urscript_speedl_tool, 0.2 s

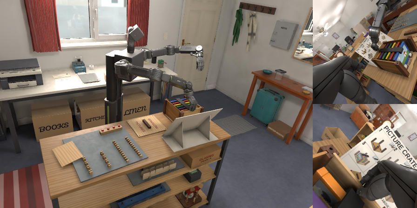R 382 922 1617, -4 100 -8, 61 -4 -79, 4, tips 13 29 105, 18 47 106, 4 45 106, -10 43 102, -23 41 92. L 464 721 2052, 1 98 -21, -3 21 98, 81, tips 13 10 103, 18 -89 104, 3 -90 105, -11 -90 102, -24 -88 86. Base. Camera 1079, 4 48 87, 100 -9 0

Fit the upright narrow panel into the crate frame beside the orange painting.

speedl(in_tool([-0.005, 0.004, -0.055, 0.00, 0.00, 0.00]), a=5) # right
rq_move(234) # right
set_thumb([0.000, -0.009, 0.002]) # right
set_index([0.000, 0.010, 0.001]) # right
set_middle([0.000, 0.007, 0.001]) # right
set_ring([0.000, 0.005, 0.000]) # right
set_little([0.000, 0.005, 0.000]) # right
speedl(in_tool([0.000, 0.000, 0.000, 0.00, 0.00, 0.00]), a=5) # left
rq_move(0) # left
set_thumb([0.000, 0.000, 0.000]) # left
set_index([0.000, 0.000, 0.000]) # left
set_middle([0.000, 0.000, 0.000]) # left
set_ring([0.000, 0.000, 0.000]) # left
set_little([0.000, 0.000, 0.000]) # left
set_base([0.000, 0.000, 0.00])
